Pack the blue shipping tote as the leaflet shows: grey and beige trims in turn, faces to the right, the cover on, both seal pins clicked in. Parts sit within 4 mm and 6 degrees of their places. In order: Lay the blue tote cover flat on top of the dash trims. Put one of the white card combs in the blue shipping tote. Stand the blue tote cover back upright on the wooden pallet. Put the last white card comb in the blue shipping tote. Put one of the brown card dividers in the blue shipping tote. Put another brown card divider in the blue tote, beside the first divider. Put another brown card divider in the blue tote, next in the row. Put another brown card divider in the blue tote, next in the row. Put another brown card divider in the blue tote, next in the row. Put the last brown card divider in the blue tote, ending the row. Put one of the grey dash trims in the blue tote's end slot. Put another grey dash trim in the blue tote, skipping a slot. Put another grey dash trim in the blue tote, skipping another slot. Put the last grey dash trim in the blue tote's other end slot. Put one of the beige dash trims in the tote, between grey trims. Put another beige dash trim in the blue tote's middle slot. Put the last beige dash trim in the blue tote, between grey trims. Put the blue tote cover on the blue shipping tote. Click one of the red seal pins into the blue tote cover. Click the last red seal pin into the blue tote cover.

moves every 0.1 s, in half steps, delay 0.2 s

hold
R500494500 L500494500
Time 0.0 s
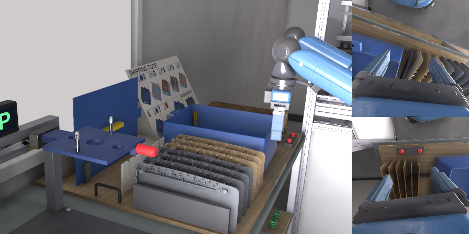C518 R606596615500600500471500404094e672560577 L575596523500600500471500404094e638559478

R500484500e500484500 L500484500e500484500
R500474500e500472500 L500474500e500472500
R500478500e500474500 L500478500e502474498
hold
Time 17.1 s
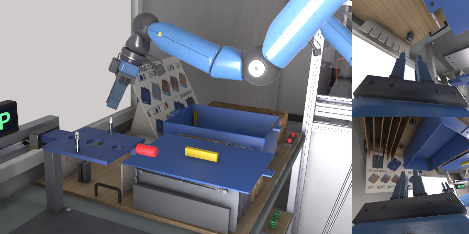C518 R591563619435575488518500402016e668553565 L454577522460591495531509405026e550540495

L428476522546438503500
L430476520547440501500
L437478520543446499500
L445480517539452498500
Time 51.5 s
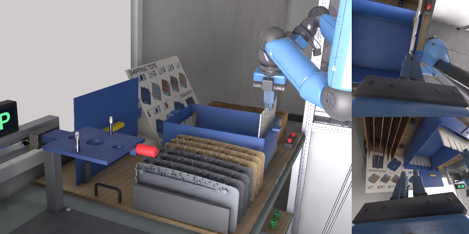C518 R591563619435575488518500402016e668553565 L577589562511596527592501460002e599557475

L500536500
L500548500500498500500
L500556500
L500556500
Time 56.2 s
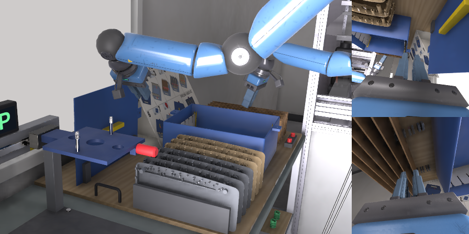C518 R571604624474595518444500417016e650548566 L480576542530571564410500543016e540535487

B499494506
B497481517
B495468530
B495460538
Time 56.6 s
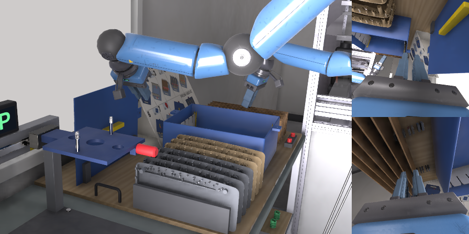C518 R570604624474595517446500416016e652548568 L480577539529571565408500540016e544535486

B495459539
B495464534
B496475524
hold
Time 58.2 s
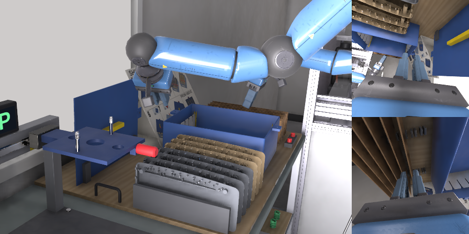C518 R570605623472595513458500409016e658548578 L493576527520571568404500528016e562535483

R500556498
R500548500
R498530500
R498514498
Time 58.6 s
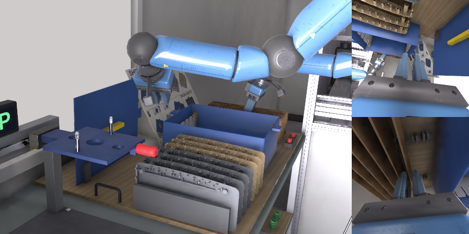C518 R571615623472595513458500409016e658548578 L494575528519571568404500528016e562535483

hold
hold
R502498500500500500484
hold
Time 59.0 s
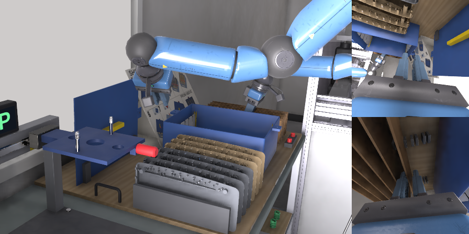C518 R570617622471595513458500409016e657547578 L493576527520571568404500528016e562535483

hold
hold
R500500500
hold
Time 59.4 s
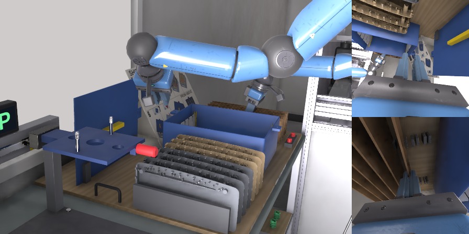C518 R571617623472595514458500409002e657547579 L494576528520571568404500528016e562535483

hold
hold
R498482498
R498458498
R497420495
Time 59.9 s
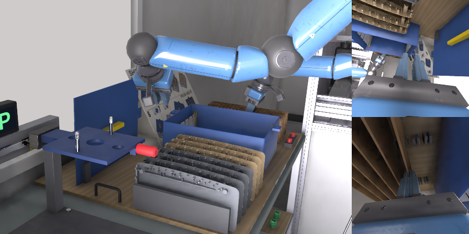C518 R571616623472595514458501409002e658548578 L494576527519571568404500528016e562535483

R496390489
R490376471
R481378453
R468396428
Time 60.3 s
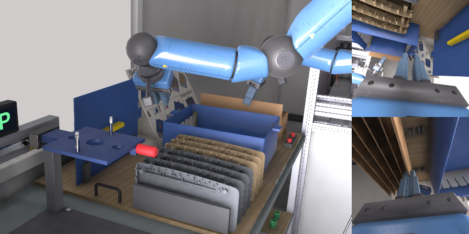C518 R569594620471595514458500409002e658548577 L494576527520571568404500528016e562535483

R456418405
R449446388500498498500
R446470377
R446488373500498500500
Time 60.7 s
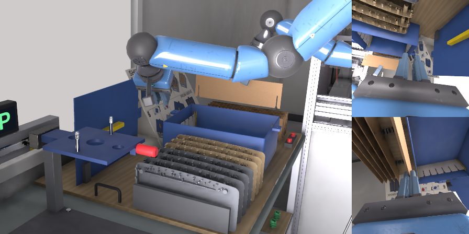C518 R561576600472595514458501409002e650545572 L494576527519571568404500528016e562535483

R446496373
R446500373498498502500
R447500379
R452506394
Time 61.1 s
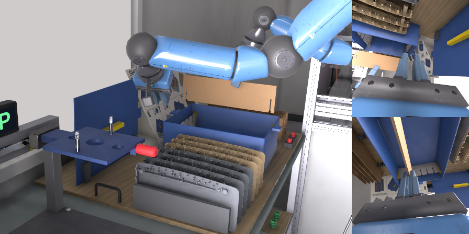C518 R549575572472595514459501409002e642541562 L494576527519571568404500528016e562535483

R462514415500498500500
R478524449
R492530478
R501520496
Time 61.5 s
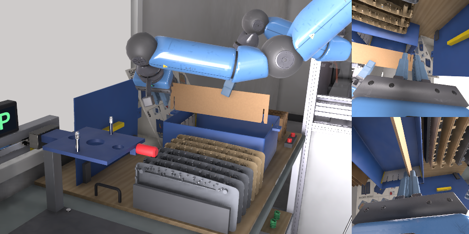C518 R540578553472595513460501408002e635536554 L493576527519571568404500528016e562535483

R502506500
hold
hold
R502512502
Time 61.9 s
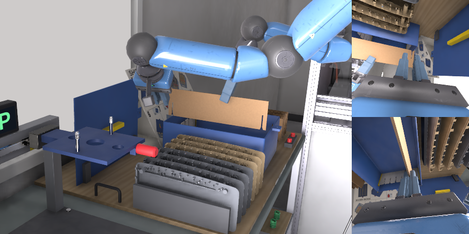C518 R540581553472595513460500408002e635536553 L494576527519571568404500528016e562535483

R503526505500498500500
R505540505
R504548503
R502554500
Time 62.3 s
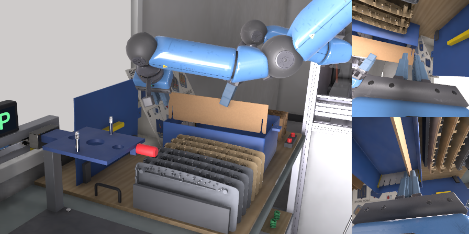C518 R540586553472595513461501408002e637537554 L493576527520571568404500528016e562535483

R500558500
R500562500
R500566500
R500568500
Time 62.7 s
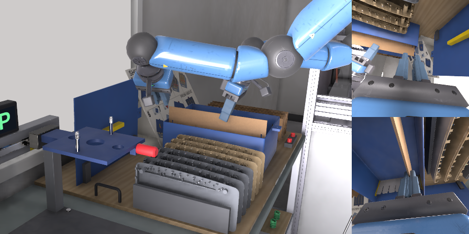C518 R541600553472595513461501408002e636537554 L494576527519571568404500528016e562535483

R500566500
R502552500
R500534500
R500516498
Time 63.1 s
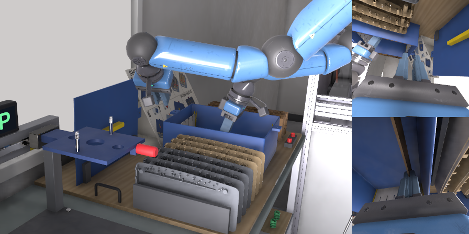C518 R540614553472595513461501408002e633534554 L493576527519571568404500528016e562535483

hold
R502500500
hold
hold
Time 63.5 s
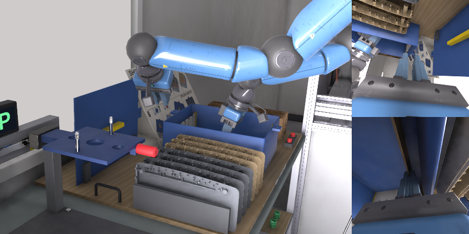C518 R540616553471595513461500408002e632533553 L494576527520571568404500528016e562535483

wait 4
R502498500500500500514
hold
hold
R500500500
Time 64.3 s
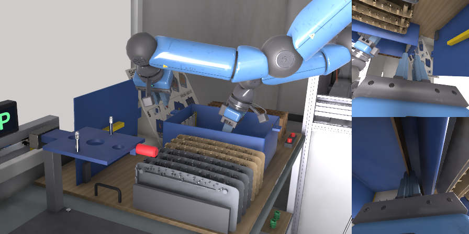C518 R541616553471595513461500408002e633533554 L493576527520571568404500528016e562535483

hold
hold
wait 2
R500480500
R502458502
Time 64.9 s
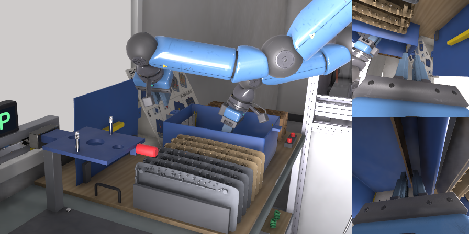C518 R541616553471595513461500408016e632533554 L494576527519571568404500528016e562535483

R506426511
R511404527
R521412559500502500500
R532436592
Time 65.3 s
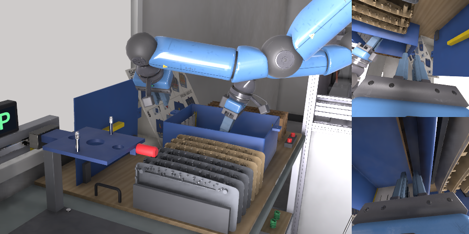C518 R541604555471595513461500408016e638538555 L493576527520571568404500528016e562535483

R541466617
R545488630
R547498632500502498500
R547500632
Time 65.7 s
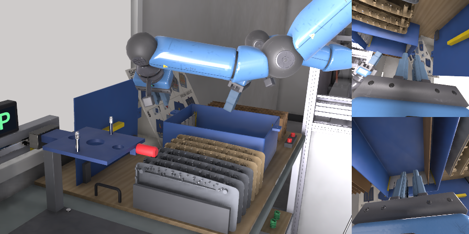C518 R549592576471595513460500408016e646544565 L494576527520571568404500528016e562535483

R547500630500502500500
R547502630
R545508628502502500500
R543522621
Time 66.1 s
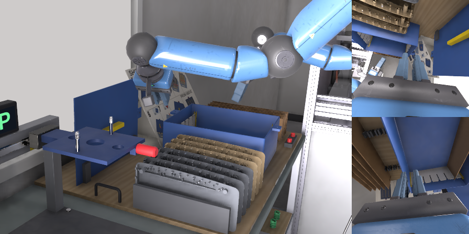C518 R559592606471595513459500409016e652545575 L494576527519571568404500528016e562535483

R532550594500502500500
R522574562
R512566531
R504546509
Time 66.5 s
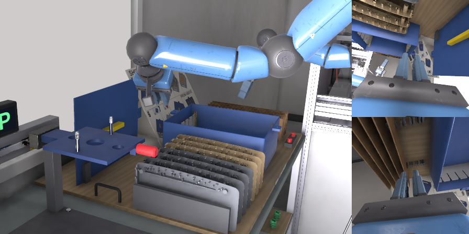C518 R567600629472595513458499409016e654544583 L494576527519571568404500528016e562535483

R500524498
hold
hold
hold
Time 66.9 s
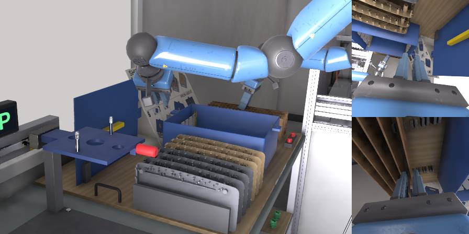C518 R568609632472595513458500409016e653544584 L493576527519571568404500528016e562535483

R502516502
R502532502500502500500
R502536500
R500534498
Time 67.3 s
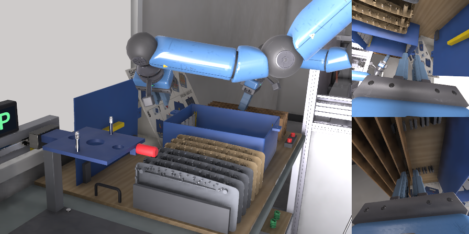C518 R568611632472595513458500409016e653544584 L494576527519571568404500528016e562535483

R500520498
hold
hold
R502500500500500500484
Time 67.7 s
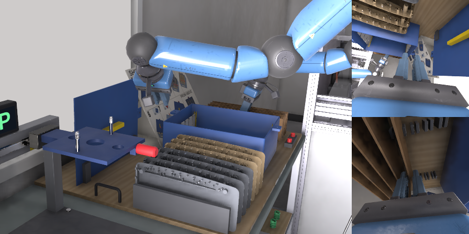C518 R568617632472595513457500410016e652543584 L493576527519571568404500528016e562535483

hold
hold
hold
hold
hold
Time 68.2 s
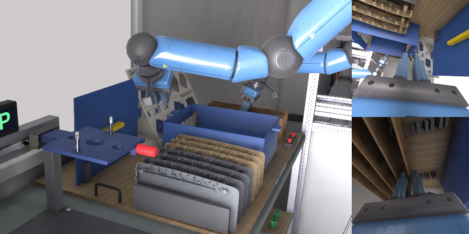C518 R568617632472595513457500410005e652543584 L494576527520571568404500528016e562535483

hold
hold
R500480500
R500456500
R498422498
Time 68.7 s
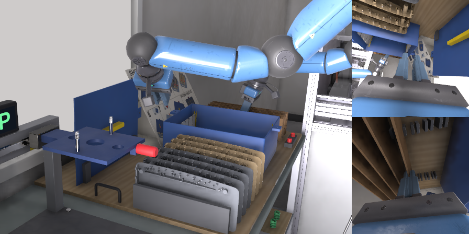C518 R568617632472595513457500410002e653544584 L494576527519571568404500528016e562535483

R497392493
R492376478
R482376458
R469390432500498500500
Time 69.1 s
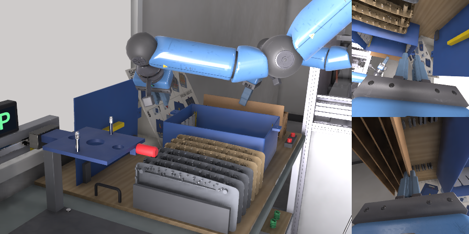C518 R568597631471595514457500410002e654545582 L494576527520571568404500528016e562535483

R459410410
R451440390500498498500
R444464376
R442484372498498500500
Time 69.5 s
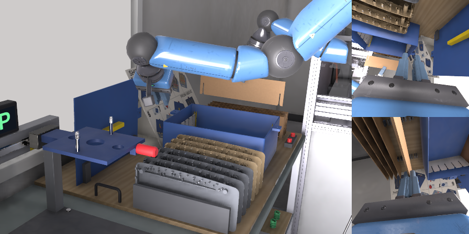C518 R561575614471595514458500409002e648543577 L494576527520571568404500528016e562535483

R444496372
R446500375500498500500
R447500379
R454512395500498502500
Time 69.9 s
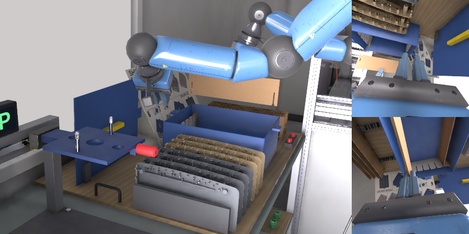C518 R548572586472595513459500409002e639539566 L493576527519571568404500528016e562535483

R465528419
R481536455498498502500
R493536484
R498524498
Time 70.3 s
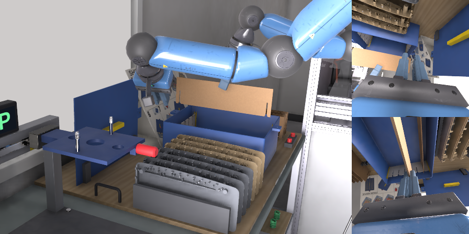C518 R539577565471595513460501408002e634535559 L493576527519571568404500528016e562535483

hold
hold
hold
R502512498
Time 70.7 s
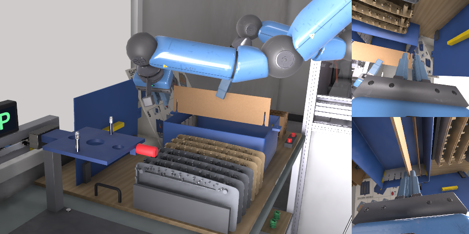C518 R538581564471595512460500408002e635535559 L494576528519571568404500528016e562535483

R503526496502500498500
R502540498
R502548500
R502554502
